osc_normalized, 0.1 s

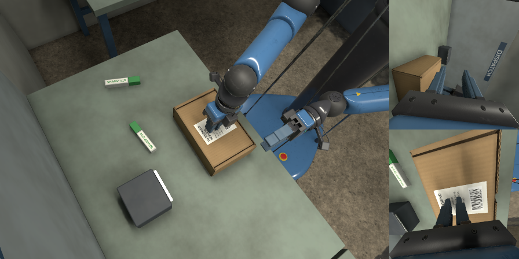R 570 4 89, 18 1 -98, -98 -3 -18, 14. L 478 139 151, 99 3 -14, 14 0 99, 40. Base. Camera 834 234 828, -26 -30 -92, -87 49 9

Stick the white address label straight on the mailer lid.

[-0.055, 0.001, 0.008, 0.000, 0.000, 0.000, 0.70, 0.000, 0.000, 0.000, 0.000, 0.000, 0.000, 0.15, 0.000, 0.000, 0.000]
